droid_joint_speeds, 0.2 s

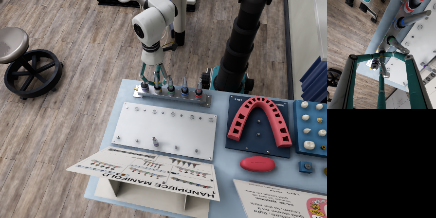R joints 43 75 -62 131 68 -83 53, 418 -344 90, 4 0 -100, 100 2 4, 14, tips 0 -11 199, 12 7 199, -13 8 199. Torso joints 490. Base. Camera 905 -146 868, -42 -17 -89, -22 97 -8

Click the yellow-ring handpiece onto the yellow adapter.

[-0.01, 0.00, -0.01, -0.01, -0.01, 0.01, 0.00, 1.00, 0.000, 0.000, 0.000, 0.000, 0.000, 0.000, 0.000, 0.000, 0.000, 0.000, 0.000, 0.000, 0.00]
